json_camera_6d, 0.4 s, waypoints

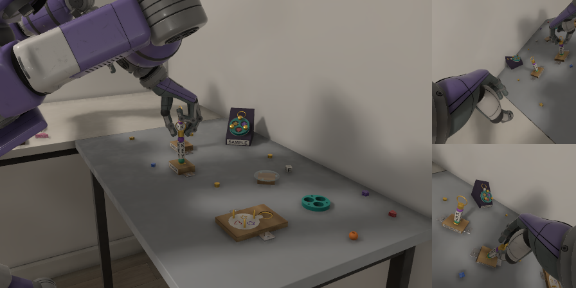R -85 -33 1016, 1 94 33, 95 -11 31, 17, tips 15 31 124, 24 63 125, 6 62 125, -10 41 64. L -280 -225 1258, 0 94 34, -100 3 -9, 36, tips 15 -21 125, 24 -72 125, 6 -72 125, -10 -40 66. Base. Camera 1214, 0 -94 -34
{"right": {"position": [-0.085, -0.033, 1.016], "rotation": [-0.327, -0.312, 0.892, 0.945, -0.113, 0.307], "gripper": 0.017, "thumb": [0.015, 0.031, 0.124], "index": [0.024, 0.063, 0.125], "middle": [0.006, 0.062, 0.125], "ring": [-0.010, 0.041, 0.064]}, "left": {"position": [-0.280, -0.225, 1.258], "rotation": [0.091, 0.335, -0.938, -0.996, 0.028, -0.086], "gripper": 0.036, "thumb": [0.015, -0.021, 0.125], "index": [0.024, -0.072, 0.125], "middle": [0.006, -0.072, 0.125], "ring": [-0.010, -0.040, 0.066]}, "base": [0.000, 0.000, 0.000]}

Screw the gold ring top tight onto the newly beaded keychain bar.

{"right": {"position": [-0.084, -0.032, 1.015], "rotation": [-0.907, -0.135, 0.399, 0.421, -0.302, 0.855], "gripper": 0.017, "thumb": [0.015, 0.030, 0.124], "index": [0.024, 0.063, 0.125], "middle": [0.006, 0.063, 0.125], "ring": [-0.010, 0.041, 0.066]}, "left": {"position": [-0.280, -0.225, 1.258], "rotation": [0.091, 0.336, -0.938, -0.996, 0.027, -0.087], "gripper": 0.037, "thumb": [0.015, -0.021, 0.125], "index": [0.024, -0.072, 0.125], "middle": [0.006, -0.072, 0.125], "ring": [-0.010, -0.040, 0.066]}, "base": [0.000, 0.000, 0.000]}
